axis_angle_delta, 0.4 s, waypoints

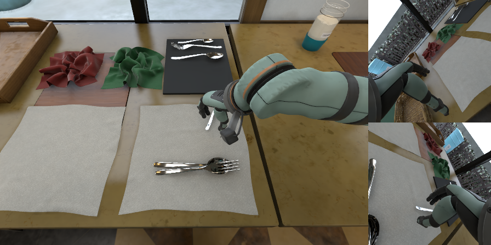R 513 -69 56, 1 -10 -100, 78 62 -5, 42, tips 12 12 104, 17 66 105, 4 66 105. L 345 442 186, 0 0 -100, -100 0 0, 81, tips 13 10 103, 18 -89 104, 3 -89 105. Base. Head 0 35. Camera 258 1 421, 56 0 -83, 0 -100 0

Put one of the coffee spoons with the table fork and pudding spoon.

right position: 7.8 -2.6 0.0; rotation: 0.18 0.06 0.98 26.5; gripper: 4.2; thumb: 0.0 -0.1 0.0; index: 0.0 -0.1 0.0; middle: 0.0 0.1 0.0
left position: 0.0 0.0 0.0; rotation: 0.80 0.57 0.20 0.1
base: 0.0 0.0 0.0
